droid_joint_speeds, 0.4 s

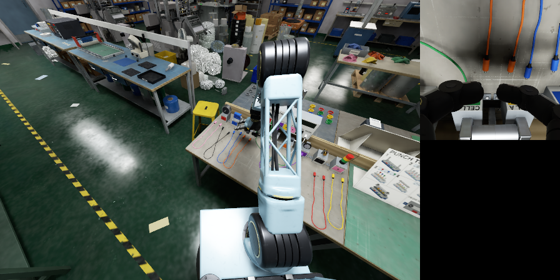R joints 0 41 -14 107 14 22 -73, 747 -149 114, 20 -10 -98, 63 78 5, 14, tips 0 -20 158, 30 117 164, 0 18 160, -30 124 157. Torso joints 544. Base. Camera 18 200 902, 65 -3 -76, -5 -100 0

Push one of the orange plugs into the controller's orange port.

[0.06, 0.18, 0.07, -0.08, 0.01, -0.10, 0.00, 0.91, 0.000, 0.000, 0.000, 0.000, 0.000, 0.000, 0.000, 0.000, 0.000, 0.000, 0.000, 0.000, 0.000, 0.000, 0.000, 0.000]
